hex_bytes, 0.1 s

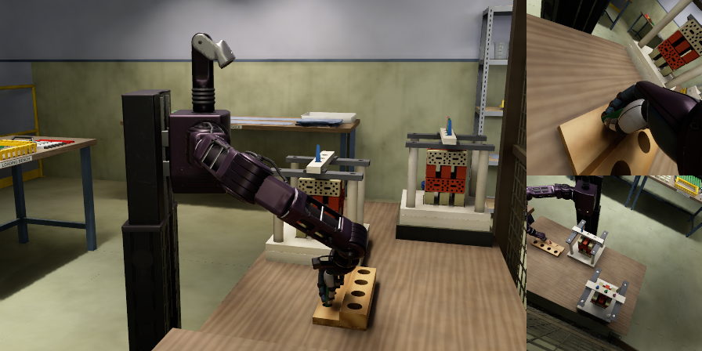R 153 552 1178, 0 100 0, -25 0 97, 4, tips 13 31 104, 20 48 105, 5 46 105, -8 34 54, -18 33 49. Base. Camera 586, 0 21 98, 100 0 0

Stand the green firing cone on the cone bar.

7FF7FF7A4800800800FFF8008008008008008008008008008008008007FF7FD7F4800800800
